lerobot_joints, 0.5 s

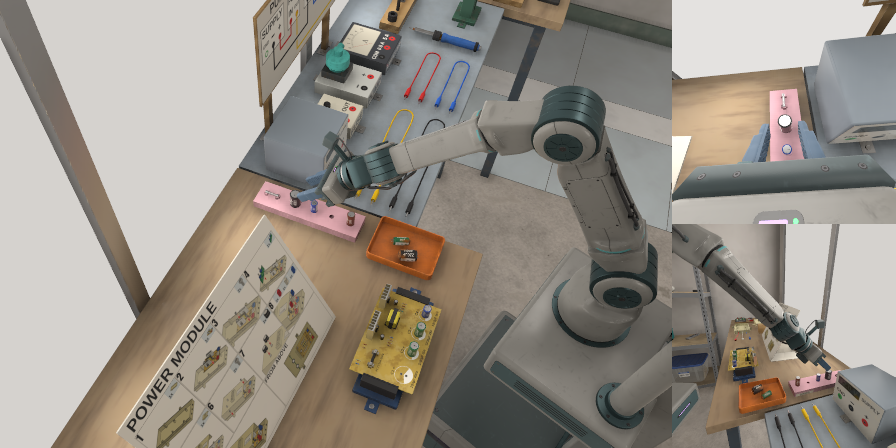R joints -23 29 -4 106 122 1 61, 670 219 93, 67 23 -70, 32 -95 -1, 38. Torso joints 386. Camera 115 844 1140, 35 -46 -82, -76 -65 5
{"j1.pos": -23.0, "j2.pos": 28.7, "j3.pos": -3.8, "j4.pos": 106.5, "j5.pos": 121.6, "j6.pos": 1.0, "j7.pos": 60.7, "grip.pos": 35, "t1.pos": 385.6}

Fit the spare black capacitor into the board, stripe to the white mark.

{"j1.pos": -27.9, "j2.pos": 36.0, "j3.pos": -10.5, "j4.pos": 101.6, "j5.pos": 123.6, "j6.pos": 4.6, "j7.pos": 61.2, "grip.pos": 35, "t1.pos": 385.6}
